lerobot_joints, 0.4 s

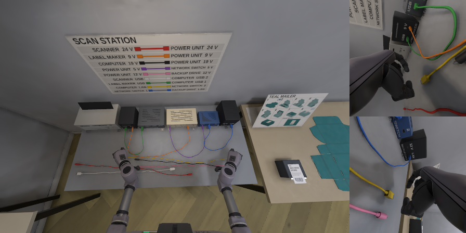R joints -27 9 81 -76 -39 61, 290 -433 60, 0 -68 -73, 98 -16 15, 14, tips 15 26 108, 23 67 110, 5 44 74, -11 40 66, -27 37 59. L joints -25 4 81 -78 -39 59, 300 397 59, 0 68 -74, -98 -16 -15, 13, tips 16 -27 108, 23 -66 109, 5 -43 74, -11 -40 66, -27 -38 59. Torso joints 604. Base. Head 0 66. Camera 219 0 934, 41 0 -91, 0 -100 0
{"right_j1.pos": -26.7, "right_j2.pos": 8.9, "right_j3.pos": 81.0, "right_j4.pos": -76.0, "right_j5.pos": -38.7, "right_j6.pos": 61.3, "right_grip.pos": 14, "right_thumb_x.pos": 15.5, "right_thumb_y.pos": 26.4, "right_thumb_z.pos": 108.4, "right_index_x.pos": 22.7, "right_index_y.pos": 66.9, "right_index_z.pos": 109.5, "right_middle_x.pos": 5.0, "right_middle_y.pos": 43.6, "right_middle_z.pos": 74.2, "right_ring_x.pos": -11.3, "right_ring_y.pos": 40.3, "right_ring_z.pos": 65.8, "right_little_x.pos": -27.0, "right_little_y.pos": 37.4, "right_little_z.pos": 59.4, "left_j1.pos": -25.3, "left_j2.pos": 3.9, "left_j3.pos": 81.4, "left_j4.pos": -78.3, "left_j5.pos": -39.1, "left_j6.pos": 58.6, "left_grip.pos": 13, "left_thumb_x.pos": 15.6, "left_thumb_y.pos": -26.9, "left_thumb_z.pos": 108.1, "left_index_x.pos": 22.6, "left_index_y.pos": -66.2, "left_index_z.pos": 109.3, "left_middle_x.pos": 5.0, "left_middle_y.pos": -43.5, "left_middle_z.pos": 74.3, "left_ring_x.pos": -11.3, "left_ring_y.pos": -40.2, "left_ring_z.pos": 65.6, "left_little_x.pos": -27.1, "left_little_y.pos": -37.9, "left_little_z.pos": 59.3, "t1.pos": 604.3, "forward.pos": 0.0, "left.pos": 0.0, "turn_left.pos": 0.0, "pan.pos": -0.1, "tilt.pos": 66.0}

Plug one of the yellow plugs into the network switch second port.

{"right_j1.pos": -25.4, "right_j2.pos": 10.6, "right_j3.pos": 73.3, "right_j4.pos": -85.9, "right_j5.pos": -33.3, "right_j6.pos": 72.2, "right_grip.pos": 15, "right_thumb_x.pos": 15.6, "right_thumb_y.pos": 25.8, "right_thumb_z.pos": 108.5, "right_index_x.pos": 23.1, "right_index_y.pos": 66.8, "right_index_z.pos": 109.5, "right_middle_x.pos": 5.0, "right_middle_y.pos": 43.3, "right_middle_z.pos": 74.0, "right_ring_x.pos": -11.4, "right_ring_y.pos": 40.3, "right_ring_z.pos": 65.8, "right_little_x.pos": -27.2, "right_little_y.pos": 37.3, "right_little_z.pos": 59.5, "left_j1.pos": -23.0, "left_j2.pos": 5.0, "left_j3.pos": 72.7, "left_j4.pos": -85.6, "left_j5.pos": -37.4, "left_j6.pos": 68.6, "left_grip.pos": 13, "left_thumb_x.pos": 14.8, "left_thumb_y.pos": -27.0, "left_thumb_z.pos": 108.1, "left_index_x.pos": 22.4, "left_index_y.pos": -66.2, "left_index_z.pos": 109.3, "left_middle_x.pos": 5.0, "left_middle_y.pos": -43.3, "left_middle_z.pos": 73.8, "left_ring_x.pos": -11.5, "left_ring_y.pos": -40.2, "left_ring_z.pos": 65.7, "left_little_x.pos": -27.2, "left_little_y.pos": -37.9, "left_little_z.pos": 59.3, "t1.pos": 604.3, "forward.pos": 0.0, "left.pos": 0.2, "turn_left.pos": 0.0, "pan.pos": -0.1, "tilt.pos": 66.0}
